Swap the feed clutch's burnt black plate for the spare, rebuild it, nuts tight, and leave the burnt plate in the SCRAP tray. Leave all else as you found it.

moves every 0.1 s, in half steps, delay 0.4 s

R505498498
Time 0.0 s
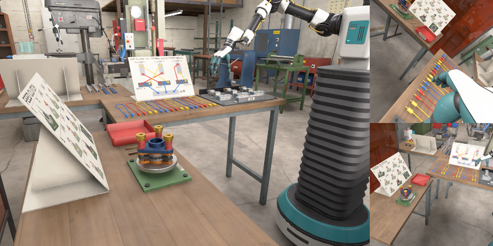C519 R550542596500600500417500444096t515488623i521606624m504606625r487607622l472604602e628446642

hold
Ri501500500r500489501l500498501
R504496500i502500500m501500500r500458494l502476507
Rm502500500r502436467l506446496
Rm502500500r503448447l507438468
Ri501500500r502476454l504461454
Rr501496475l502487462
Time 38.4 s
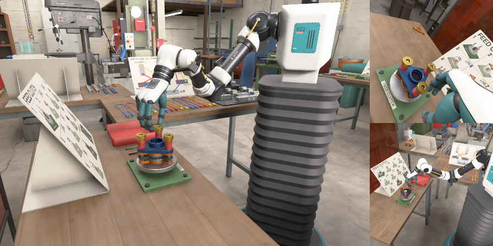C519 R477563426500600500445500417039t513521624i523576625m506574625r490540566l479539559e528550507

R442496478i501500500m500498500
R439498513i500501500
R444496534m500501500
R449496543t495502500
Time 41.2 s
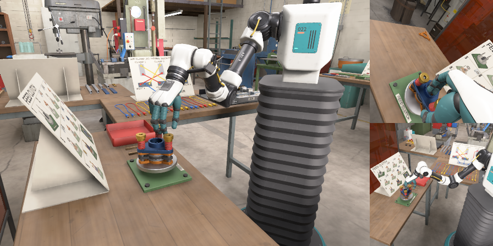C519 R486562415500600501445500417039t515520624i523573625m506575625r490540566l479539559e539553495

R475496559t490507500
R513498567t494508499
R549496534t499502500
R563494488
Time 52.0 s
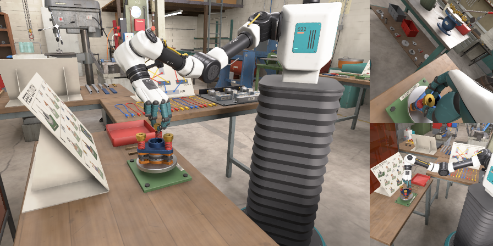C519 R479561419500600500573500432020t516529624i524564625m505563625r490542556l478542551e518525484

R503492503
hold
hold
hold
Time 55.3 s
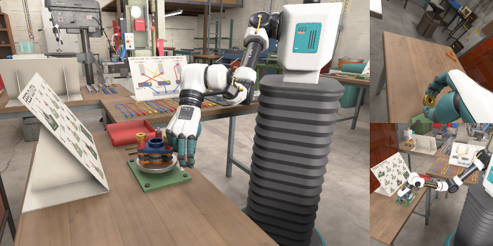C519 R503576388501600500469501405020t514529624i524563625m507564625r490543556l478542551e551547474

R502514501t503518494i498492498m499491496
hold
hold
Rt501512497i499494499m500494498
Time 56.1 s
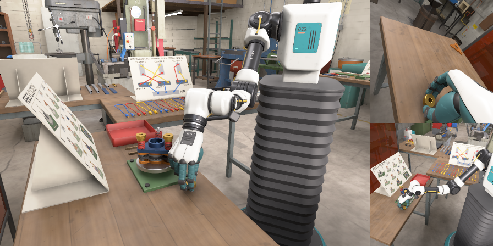C519 R504590387500600500465500406021t515528624i524564625m506564625r490543556l478542551e555549475

Rt500493500i500508500m500508500r500498503l500499503
Rt501496500i500506500m500505500r500497504l501497504
Rr500499505l500499504
Rr500499503l500499503
Rr500500502l500500502
Rr500500502l501500502
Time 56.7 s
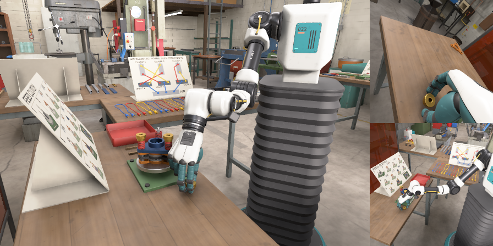C519 R503591387500600500465500406035t514521624i524571625m506572625r490542558l478541552e555549475

Rr500500502
R504486501r500500502l501500502
R504460501r500500502
R502436501r500500502l500500502
R499424502501502503500
R498426506504508506500l500500501
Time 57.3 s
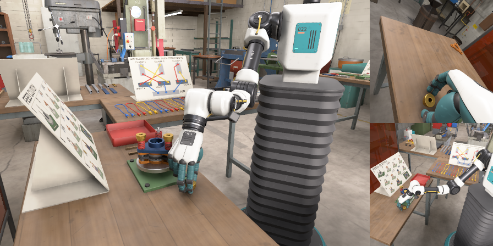C519 R503590387500600500465500406037t515521624i523573625m506573625r490541563l478539557e555549476

R496434511506518513500
R491442514508528518500
R489448517512532520500
R487450517512532520500
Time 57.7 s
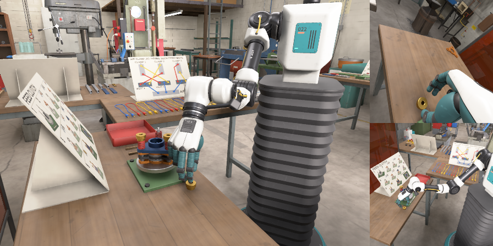C519 R503580387499600500465500406037t515521624i524573625m506573625r490541565l478539559e554548474

R485454516514532520500
R486458514514532518500
R488460515517532517500
R488462515517532517500
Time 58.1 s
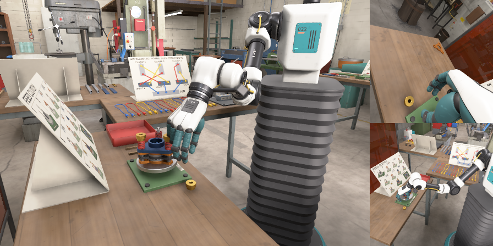C519 R501568390490599507449500414037t515521624i523573625m506573625r490541566l478539559e558546471

R485464516517532517500
R485470516518532515500
R485476516518530513500
R484484513521530512500
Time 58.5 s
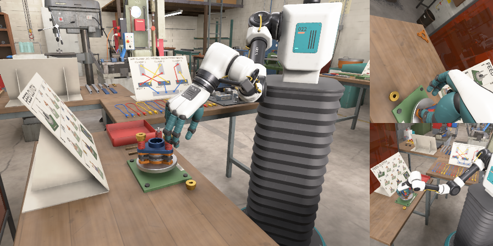C519 R497560393480596520431501427037t515521624i523573625m506573625r490541566l478539559e561541465

R484490513521530512500
R483498515520532510500
R483508515520530510500
R486518514519526507500
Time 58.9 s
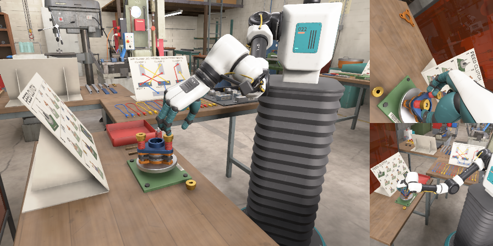C519 R493554397476590536417500445037t515521624i523573625m506573625r490541566l478539559e561534460

R495528509511516504500
R500536506
R503534503
R503524503
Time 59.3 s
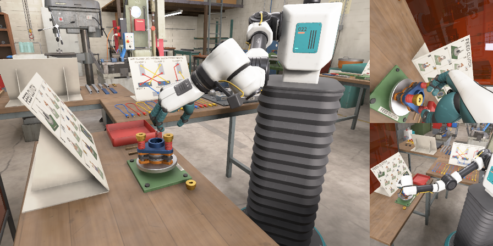C519 R490554400480582554406501465037t515521624i523573625m506573625r490541566l478539559e557523454

R504510501
hold
hold
Ri500499500
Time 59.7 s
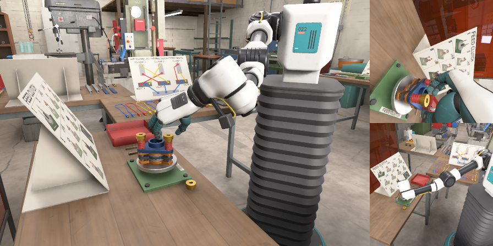C519 R489561401483578560404501472037t515521624i523573625m506573625r490541566l478539559e555518452

Rt500504500i500495500m500496500
hold
Rt500504500i500495500m500496500
Rt500504500i500495500m500496500
Ri500495500m500496500
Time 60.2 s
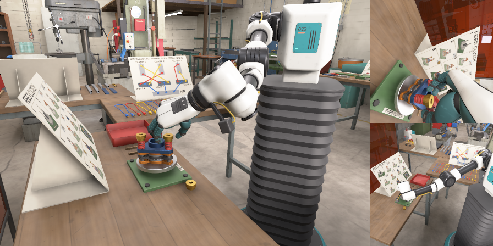C519 R489563401483579559404501472037t515521624i523573625m506573625r490541566l478539559e555518452

Rt500503500i500495500m500496500
Rt500504500i500499500m500498500
Rm500501500
Rt501507498i499494498m500496498
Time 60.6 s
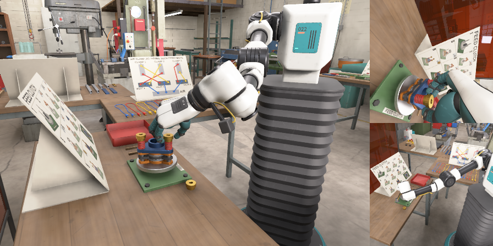C519 R489563401483579559404501472027t515525624i523567625m506568625r490541566l478539559e555518452

Rt502521493i498487496m499489496r500500498l501500498
Rt504533486i497480493m499482492r500500497
Rt504534485i497480492m499482492l501500497
Rt504534485r500500497
Rr500500497l501500498
Rm500482492l500500498
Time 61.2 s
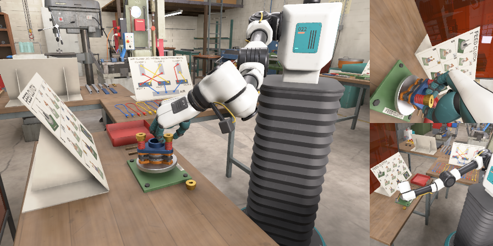C519 R489563401483579559404501471021t515529624i524564625m506566625r490541565l479539559e555518452

Rr500500497l500500498
hold
Ri497481493r500501497l500501498
hold
R502492501
Rr500501498l500501498
hold
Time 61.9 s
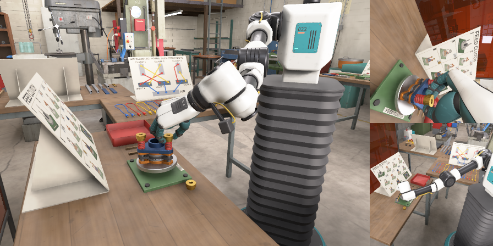C519 R489563401483579559404501472018t515530624i523562625m506564625r490540559l479540554e555518452

hold
R504492501499486502500r499501499l500501499
R506492502499472502500
R507492503497464501500
R506492502499466502500
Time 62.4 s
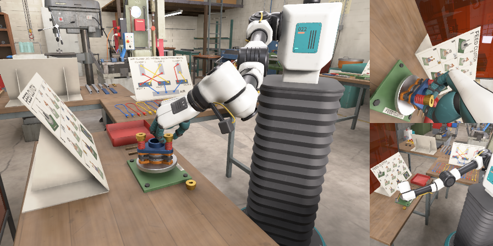C519 R489563401483579559404501472019t515530624i523562625m506564625r490542557l478541551e555517452

R504492501499478502500
Rt499533485i497479491r500501500
R503494499
hold
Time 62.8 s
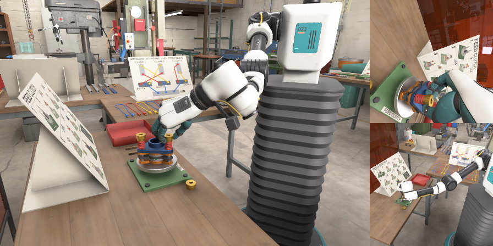C519 R489563402475579556409501458019t517530624i523563626m506564625r490542556l478542551e558529457

R503494499499496502500
R504494500499482502500t497532485
R506494500499470502500
R504494500499476504500
R503494499499488504500t496532486
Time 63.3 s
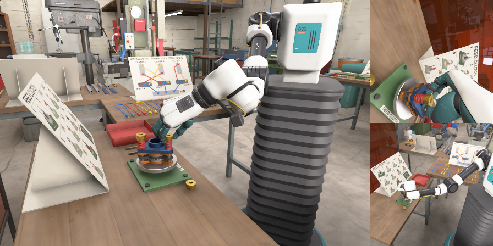C519 R489563402470579553414501450019t519531623i523564626m506564625r490543556l478542550e559533459

hold
hold
R504494501499482502500t495532486
R503494503499470502500
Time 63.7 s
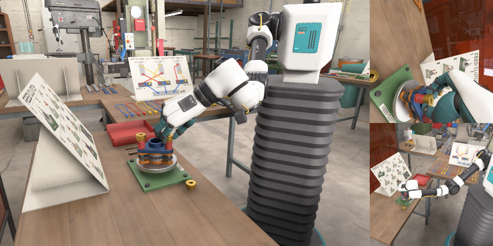C519 R489563402463579549421501439018t519531623i522565626m506564626r490543556l478542550e561538462

R503494503499474502500
Rt494531487
hold
Rt493531487
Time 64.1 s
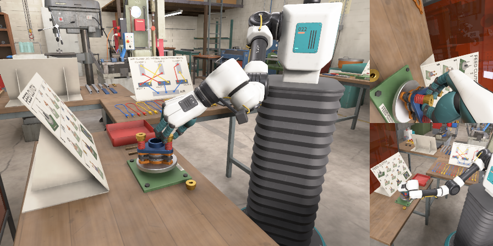C519 R489563402461579547424501435018t519531623i522564626m506564626r490543556l478542550e562540464

R502494501497496501500
R501494503497482501500
R502492505499470502500
R502492505499476502500t494533486i499481493
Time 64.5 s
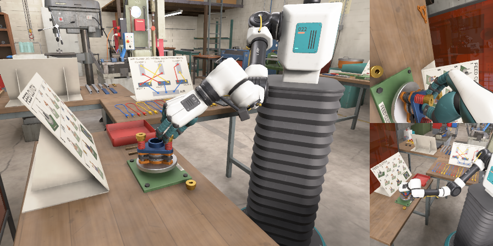C519 R489563402456579543431501428018t518531623i522564626m506565626r490543556l478542550e563543466

hold
hold
Rt499534485i497486495
hold
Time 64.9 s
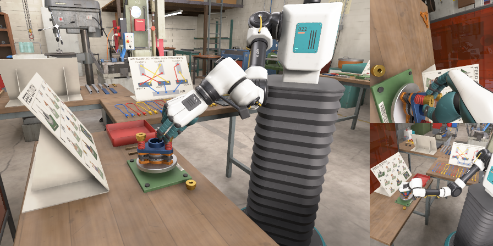C519 R489563402452579538438501421019t516530624i522563625m506565626r490543556l478542550e563546469

Rt500525491i497491497m499487494
Rt500507498i499497499m500496499
Rt500499500i500501500m500501500
Rt500497500i501503500m500503500
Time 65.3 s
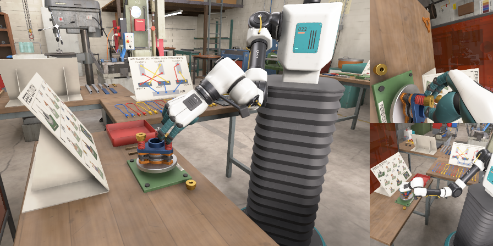C519 R489563401450579535442500419018t512529624i525559625m506564625r490543556l478542550e564547470

Rt499495500i500506500m500505500
Rt501490500i499512500m500511500r500499502l500499501
Rt502492500i498512499m500507500r500498506l501498505
Rt502496500i498508500m500503500r500498504l501497505
Ri499502500r500498507l501498506
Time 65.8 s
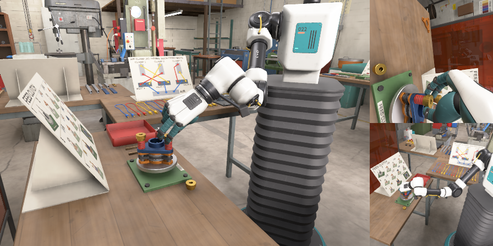C519 R489563402450579535442500418024t513526624i526564626m506567625r490543556l478542550e564547470

Rt501501500i500499500l500500503
Ri500498500r500499505l500500503
Rr500500502
hold
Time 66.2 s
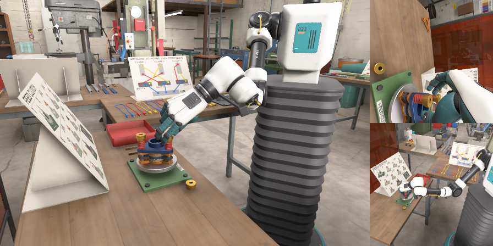C519 R489562402450579536442500419041t514519624i524576625m506574625r490541560l478539555e563547470

Rl501500501
R502496501499498497500
R501496503492498488500
R499494504483498476500
R496492505479498471500
R496490505478498468500
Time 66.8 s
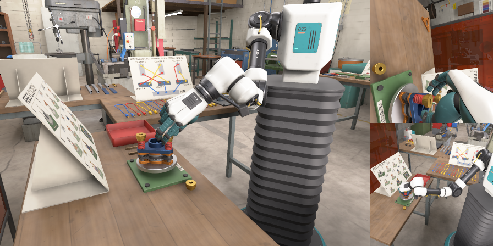C519 R489563402450579536442500419039t515519624i524574625m506574625r490540566l478539559e563547470

R498492506478498468500
R498492506479498471500
R498494506480498469500
R499494504480498469500
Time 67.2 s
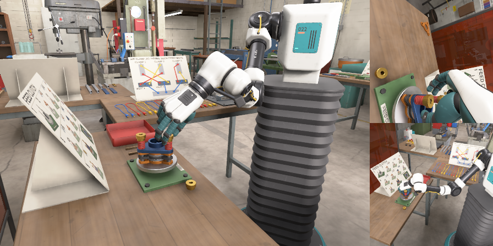C519 R489563402461588527443500418039t515519624i524574625m506574625r490540566l479539559e559547472

R496494505478498468500
R498494506481500471500
R499494504488500482500
hold
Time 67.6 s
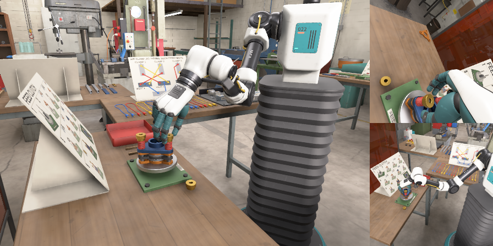C519 R488562402481597513445500417039t515519624i524574625m506574625r490540566l479539559e551547476

hold
hold
hold
hold
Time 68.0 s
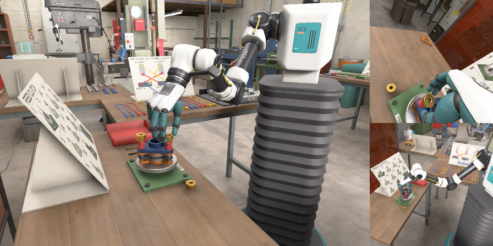C519 R488562402500600500445500416039t515519624i524574625m506574625r490540566l479539559e544547481

R501500503
hold
hold
hold
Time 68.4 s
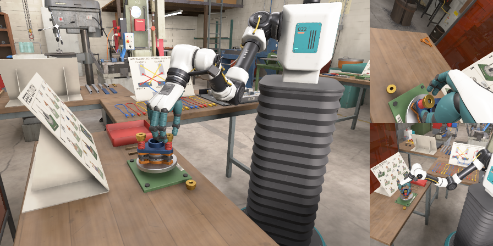C519 R488562402500600500445500416039t515519624i524574625m506574625r490540566l479539559e543547481

R515496472
R521496450
R501496468
R469496509
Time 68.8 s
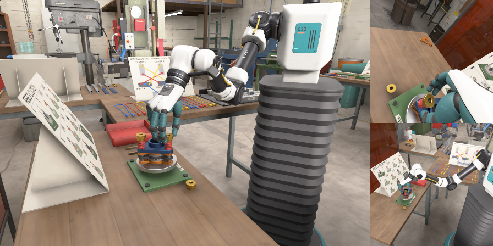C519 R488563402500600500445500416039t515519624i524574625m506574625r490540566l479539559e543548481

R448494536
R448494546
R471496564t490505500
R510498568t491509499
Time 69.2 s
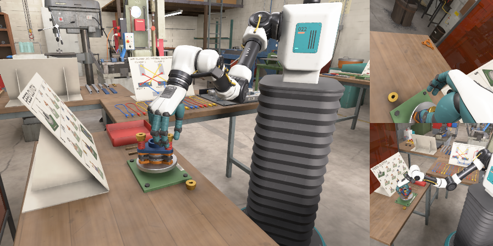C519 R489563396500600500445500416040t516519624i524574625m506574625r490540566l479539559e546545476

R549498534t498503500
R569492488t500501500
R579494457t502499500
R577496446i501494500
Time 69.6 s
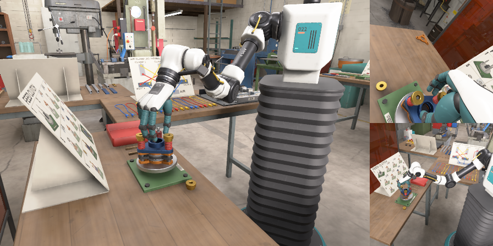C519 R481563406500600500445500417040t516519624i524574625m506574625r490540566l479539559e538545483

R532498444i501491499
R476496446i500498500m501494499
R442496478
R439498513i500501500
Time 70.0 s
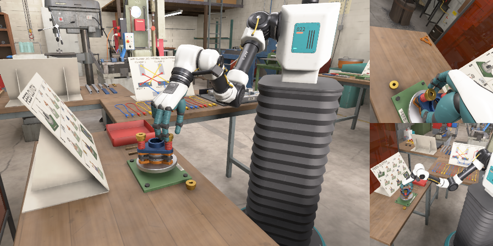C519 R492562404499600499444499417044t515520624i524577626m505581627r490540566l479539559e545550484

R444498534m500501500
R451496543t494502500m500501500
R476496563t488507500
R512496569t492509499
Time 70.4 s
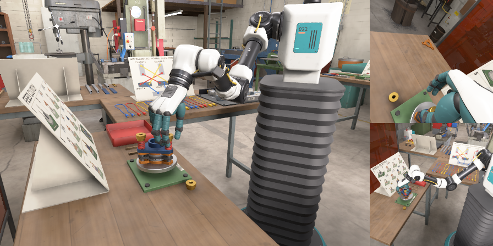C519 R489562396500600500445500416039t517519624i524573625m507573625r490540566l479539559e546544476

R549498534t498502500
R567494487t501500500
R577494457
R579496445
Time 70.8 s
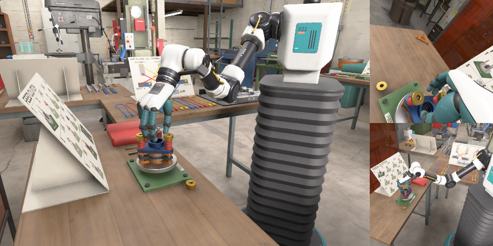C519 R482562406500600500445500417040t515519624i524574625m507574625r490540566l479539559e538545483

R535498443i501490499m501495499
R476496446i500497500m500493499
R440494477i500500501m500498500
R437498512i500501500
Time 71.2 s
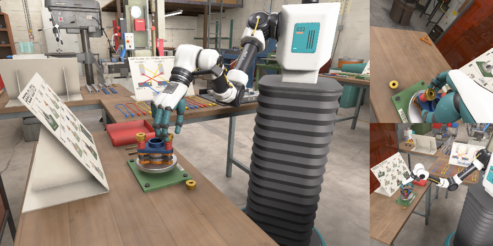C519 R492562404499600499444499417044t515520624i524578626m506581626r490540566l479539559e545550484

R444498534i500501500m500501500
R451496543t493502500
R476496563
R512496569t491509499
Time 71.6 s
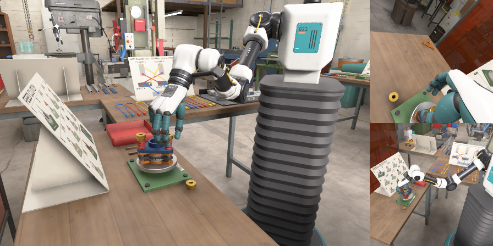C519 R489562396500600500445500416039t517519624i524573626m506573625r490540566l479539559e546544476

R549498534t499502500
R568494485
R579494455t502499500
R579496445
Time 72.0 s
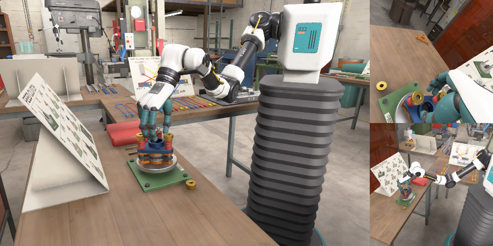C519 R482562407500600500445500417040t515519625i524574625m506574625r490540566l479539559e538545483

R532498444i500491499
R475496448i500498500m501493499
R440496477m500498500
R439498513
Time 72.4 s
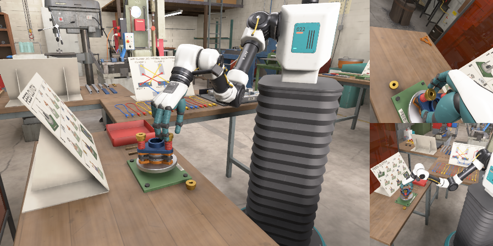C519 R492562404499600499444499417044t514520624i524577626m505581626r490540566l479539559e545550483

R445496532m500501500
R451496543m500501500
R474496561t490507500
R513498567t493509499
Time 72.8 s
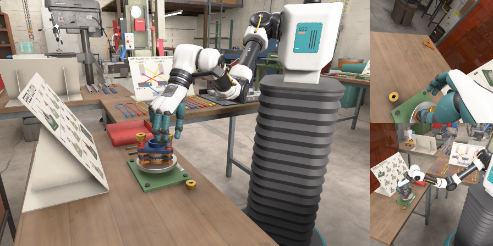C519 R489562396500600500445500416039t516519624i524574625m507573625r490540566l479539559e546545476

R549496534t499502500
R563494488
R539496459
R515498454
